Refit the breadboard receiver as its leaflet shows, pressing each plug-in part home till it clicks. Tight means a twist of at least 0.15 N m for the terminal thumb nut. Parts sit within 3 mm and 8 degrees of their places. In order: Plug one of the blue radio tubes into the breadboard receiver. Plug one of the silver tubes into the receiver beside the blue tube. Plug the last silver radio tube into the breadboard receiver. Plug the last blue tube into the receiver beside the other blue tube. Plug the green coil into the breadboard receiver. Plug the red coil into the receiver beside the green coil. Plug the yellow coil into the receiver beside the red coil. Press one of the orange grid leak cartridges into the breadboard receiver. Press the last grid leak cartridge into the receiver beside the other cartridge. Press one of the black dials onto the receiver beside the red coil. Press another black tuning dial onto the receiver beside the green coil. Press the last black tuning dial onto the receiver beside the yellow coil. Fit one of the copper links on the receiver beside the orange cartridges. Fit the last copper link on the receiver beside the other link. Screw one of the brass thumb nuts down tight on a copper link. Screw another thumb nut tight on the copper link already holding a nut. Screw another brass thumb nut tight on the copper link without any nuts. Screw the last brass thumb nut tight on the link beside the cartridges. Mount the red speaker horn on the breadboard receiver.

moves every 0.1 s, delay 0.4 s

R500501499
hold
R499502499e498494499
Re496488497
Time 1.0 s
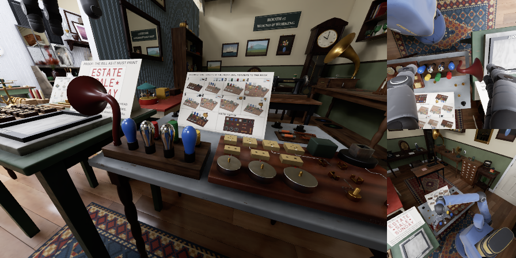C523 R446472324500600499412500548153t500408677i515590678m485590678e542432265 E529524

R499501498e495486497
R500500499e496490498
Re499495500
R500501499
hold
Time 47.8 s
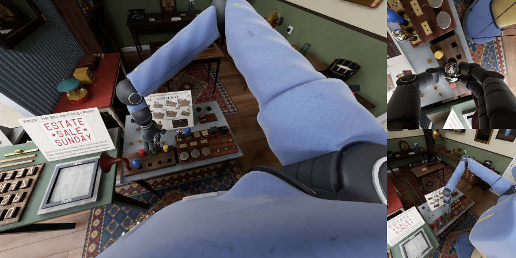C554 R452658343499600500471500404028t500474675i515525678m485524677e532529395 E480554

R540493525500536499500e557498497
R539495525500536499500e556500495
R540496526500536500500e558502492
R540498526500536500500e556503490
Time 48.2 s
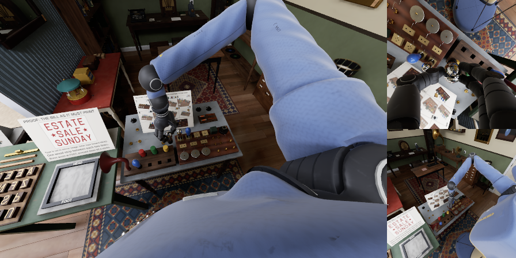C554 R470653355500600500426500433028t500474676i515525678m485524677e556526397 E480554

R541500526501536499500e555503489
R542503526501536499500e552506487
R542506527500536499500e551507485
R543510527500536499500e549510484
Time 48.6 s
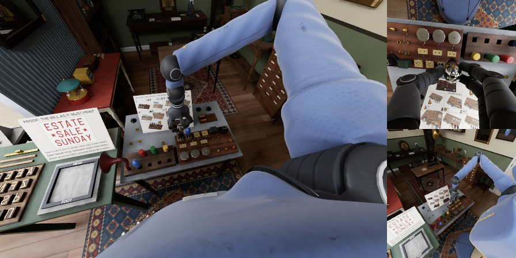C554 R487651367499600500402499480028t500474675i515525678m485524677e580526395 E480554

R543516527500535499500e548514483
R542526526501535500500e542519483
R539535523501534500500e538523484
R530540517501530499500e524526490
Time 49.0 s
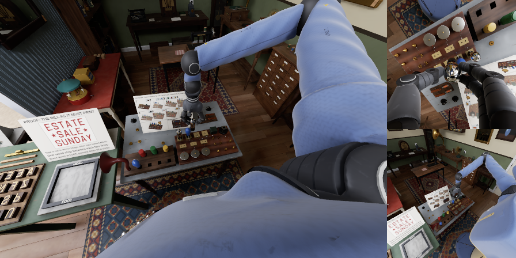C554 R504652379500600499406500533028t500474675i515525678m485524677e602529390 E480554

R518541510501524499500e513526495
R507538504501516500500e504520499
R502531500501509500500
R500520498501504500500
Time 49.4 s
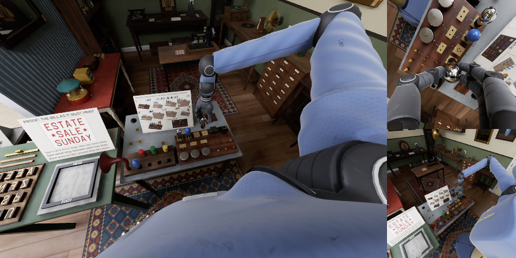C554 R521664390500600499434500575028t500474675i515525678m485524677e619536384 E480554

R500513498
R499506499
R499503499t500526489i500477492m500479492
Rt500521492i500481494m500483494
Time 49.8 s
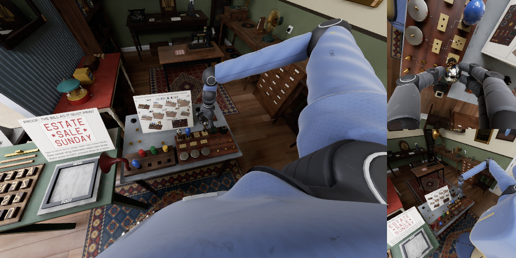C554 R525679392500600499452501588028t500474675i515525678m485524677e621545383 E480554

hold
hold
R500501499
R500504500501499501500
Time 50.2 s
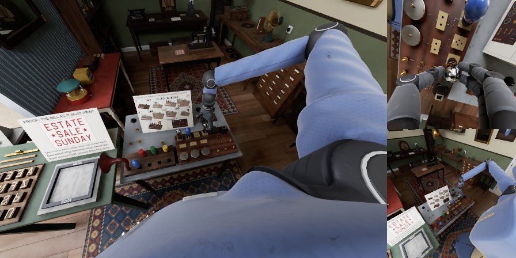C554 R525682392500600500452500588029t500474676i515525678m485524677e620548384 E480554

R500505500
R500506499
R499506499
R499506499
R499505499
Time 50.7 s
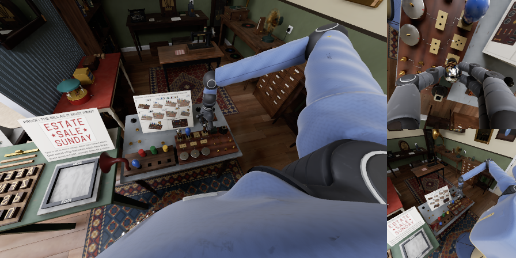C554 R525683393499600500451499587029t500473676i515525678m485524677e621548383 E480554

R499505498
R499505499
R500505499
R500506499
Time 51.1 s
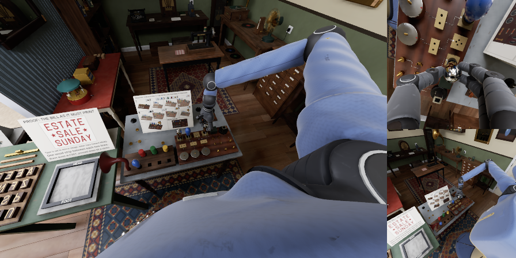C554 R525685393499600500451499587029t500473676i515525678m485524677e621550383 E480554

R500507498t500523491i500479493m500482493
R500509498t500526489i500477492m500479492
R500511498t500529487i500474490m500477491
Rt500531486i500473490m500476491
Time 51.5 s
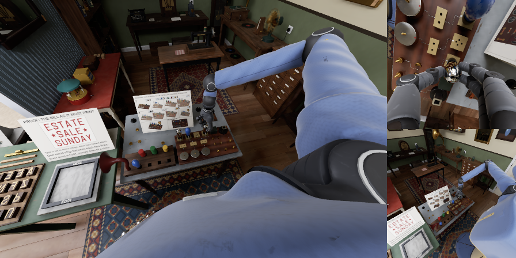C554 R525687393499600501451499587029t500473676i515525678m485524677e620551384 E480554

R499500499
Ri500474490
hold
hold
